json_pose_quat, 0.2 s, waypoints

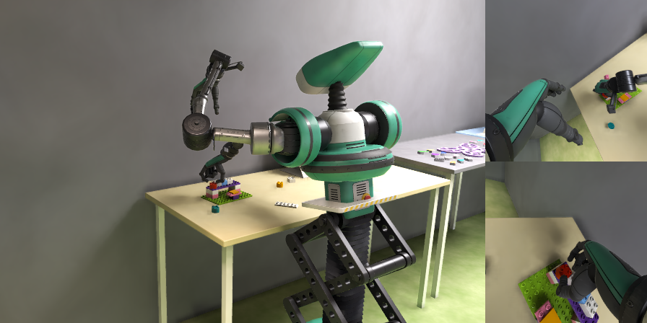R 605 173 821, -1 0 -100, 80 60 0, 20, tips 17 24 107, 16 75 110, 6 43 74, -10 40 66, -22 39 59. L 489 263 1164, 0 0 -100, -100 0 0, 96, tips 15 12 123, 21 -106 124, 4 -106 125, -13 -107 122, -28 -104 102. Base. Camera -1095 1210 1428, 79 -56 -25, -57 -82 2
{"right": {"position": [0.605, 0.173, 0.821], "rotation": [0.003, -0.447, -0.894, 0.001], "gripper": 0.020, "thumb": [0.017, 0.024, 0.107], "index": [0.016, 0.075, 0.110], "middle": [0.006, 0.043, 0.074], "ring": [-0.010, 0.040, 0.066], "little": [-0.022, 0.039, 0.059]}, "left": {"position": [0.489, 0.263, 1.164], "rotation": [0.000, -0.707, 0.708, 0.002], "gripper": 0.096, "thumb": [0.015, 0.012, 0.123], "index": [0.021, -0.106, 0.124], "middle": [0.004, -0.106, 0.125], "ring": [-0.013, -0.107, 0.122], "little": [-0.028, -0.104, 0.102]}, "base": [0.000, 0.000, 0.000]}

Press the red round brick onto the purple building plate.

{"right": {"position": [0.593, 0.179, 0.840], "rotation": [0.001, -0.448, -0.894, 0.000], "gripper": 0.038, "thumb": [0.015, 0.010, 0.116], "index": [0.015, 0.088, 0.118], "ring": [-0.010, 0.040, 0.067], "little": [-0.021, 0.039, 0.059]}, "left": {"rotation": [0.000, -0.707, 0.707, 0.000]}, "base": [0.001, 0.000, 0.000]}
